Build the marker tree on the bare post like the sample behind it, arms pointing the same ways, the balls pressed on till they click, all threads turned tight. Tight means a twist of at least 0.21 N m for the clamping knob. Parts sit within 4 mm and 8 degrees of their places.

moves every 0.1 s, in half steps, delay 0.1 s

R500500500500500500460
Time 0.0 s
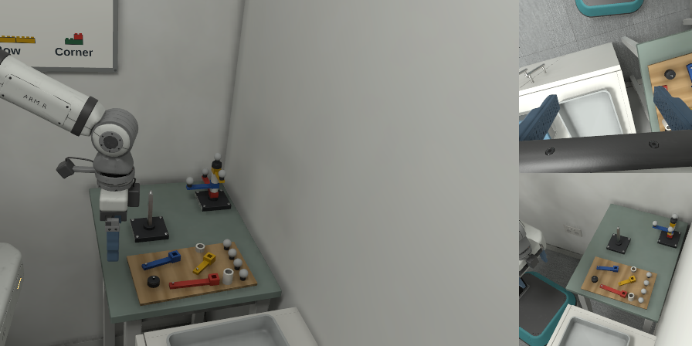C530 R452667454500600500480500598110e364579449

R509502511500500502460
R522508527498500502460
R539522549499498506460
R553538566497498510460
R560556573498496514460
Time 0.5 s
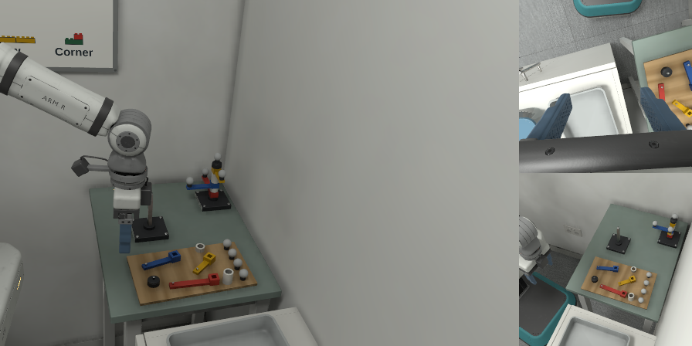C530 R457669461497600499479500598075e370579450

R560570577498496516467
R556578575496496519500
R556580573496496519500
R555584569494496519500
R553584568495496521500
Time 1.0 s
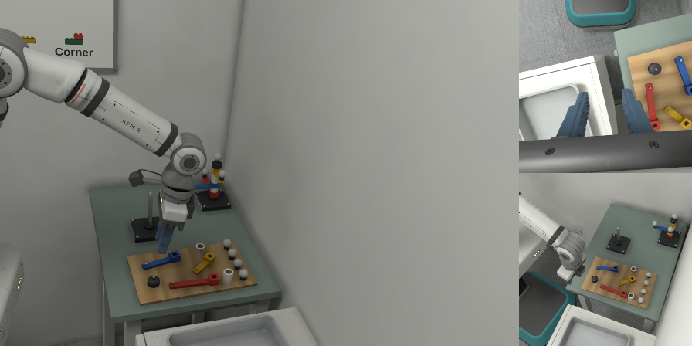C530 R473688480481598495476500597038e402586459

R553584568495494521500
R553584570497494521500
R553584570496496519500
R553584570494496519500
R555578569494496517500
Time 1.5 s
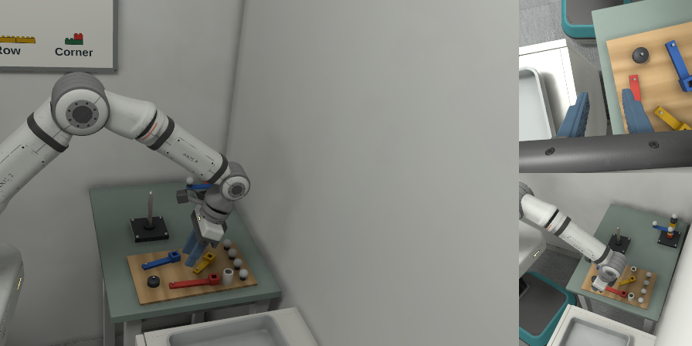C530 R487710498464593489472500596038e431606473

R553572568496496515500
R548560560497498510500
R541548553499498508500
R534532542499498506500
R524522529
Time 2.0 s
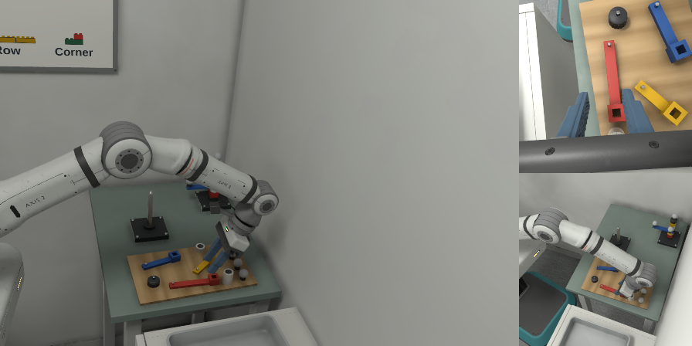C530 R499726514453587485469500595038e449634486

R514510516
hold
hold
R500500500
hold
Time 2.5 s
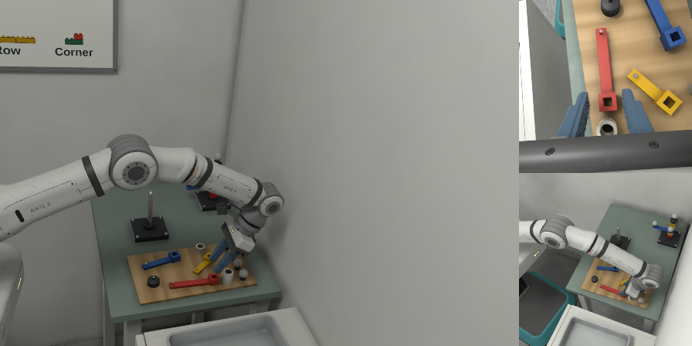C530 R501728517453587484469500595038e451642489

R500504500
R500522500500498500500
R500542500500496502500
R500550500
R500546500500498500500
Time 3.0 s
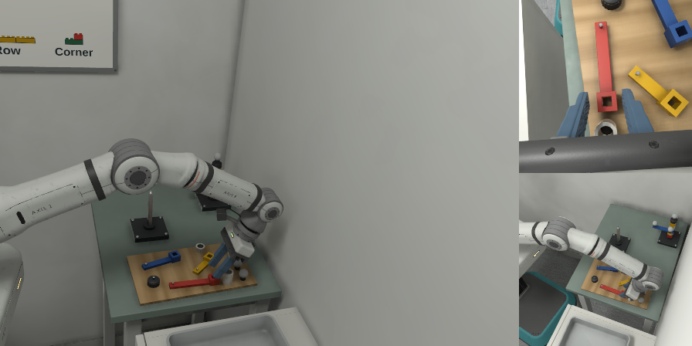C530 R502734517452586484467500595038e452645489

R498534500
R498524500
R500512500
hold
hold
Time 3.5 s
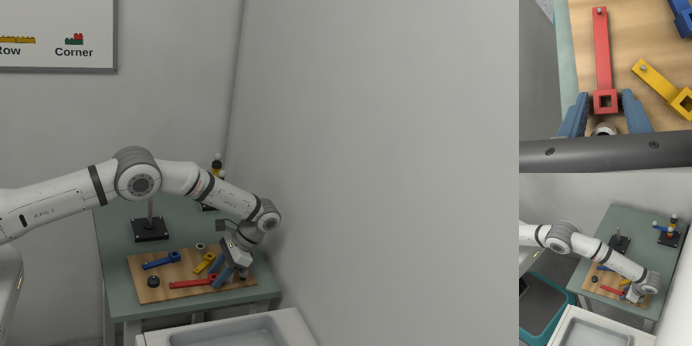C530 R502741517453586483467500594038e454650490

R500500500500500500462
hold
hold
hold
hold
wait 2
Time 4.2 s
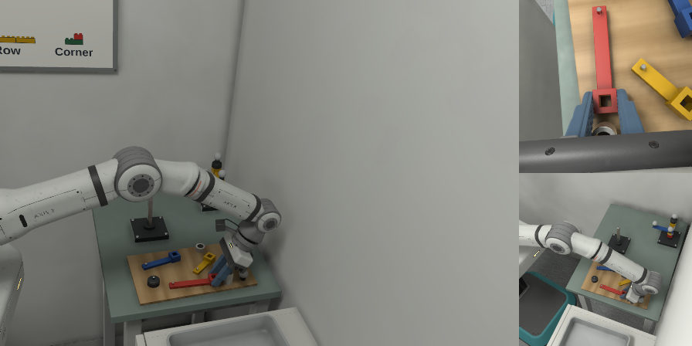C530 R502741517453586483467500594025e454650490

hold
R498476500500502500500
R496448502500508500500
R486418514500522500500
R471404528500536500500
R454400548500550500500
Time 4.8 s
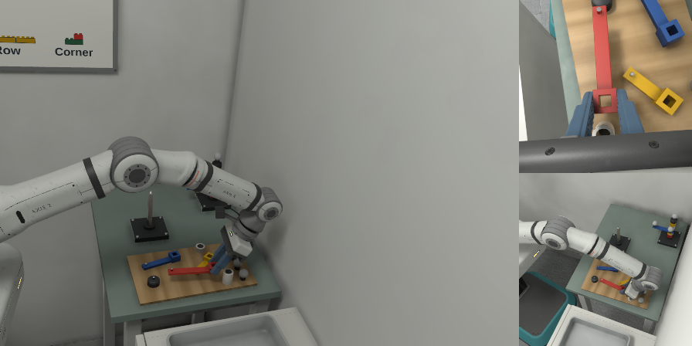C530 R500729519451587488477500597025e452644489

R438404563500562500500
R427418574500570500500
R423432577500572500500
R420446581500574502500
R420454583500574502500
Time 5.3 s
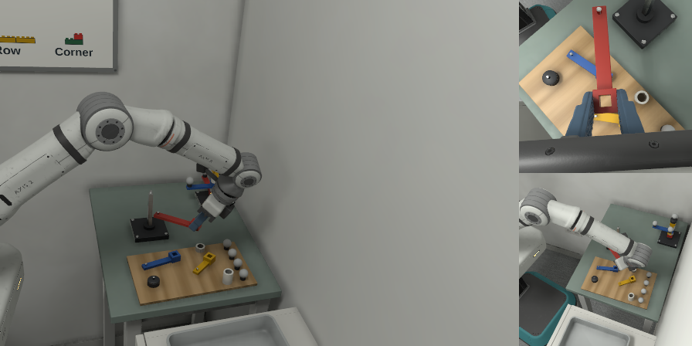C530 R483708536453587516533500594025e438620487

R418464585500574500500
R416472586500572500500
R414484586500568500500
R418496583500560500500
R429506572500546500500
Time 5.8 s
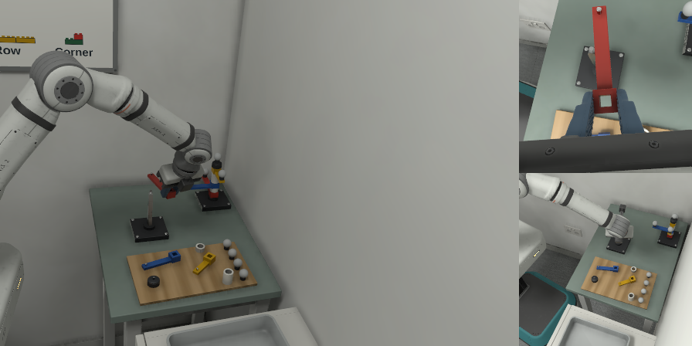C530 R462701558471587541583501556025e418601486

R441512556502534500500
R459514538502522500500
R473512524500512500500
R488508514
R497504504
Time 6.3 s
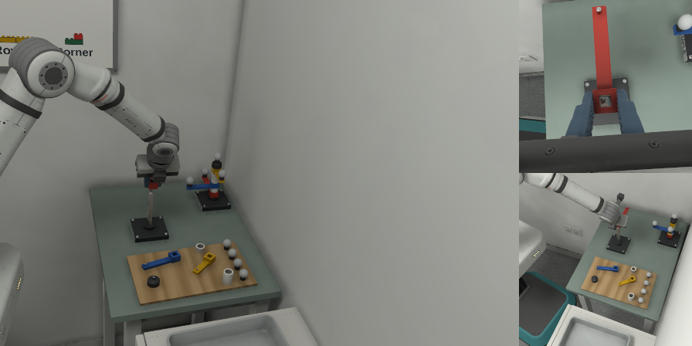C530 R450704569482587547593501536025e408597489

hold
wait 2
R498502496
R497506492500498498500
R497514492
R499522496
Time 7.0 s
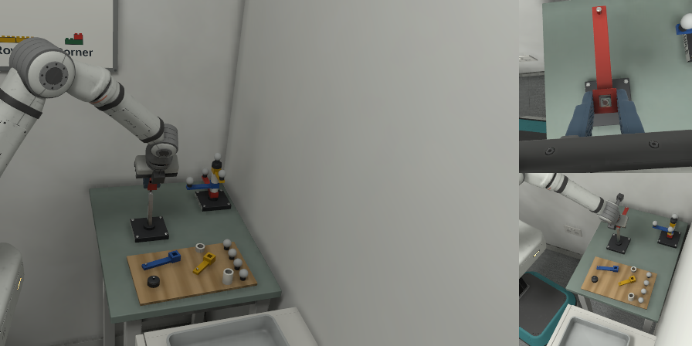C530 R449705569482587546593500536025e408597490

R500526498
R500528500
R500536500
R500548498
R500558498
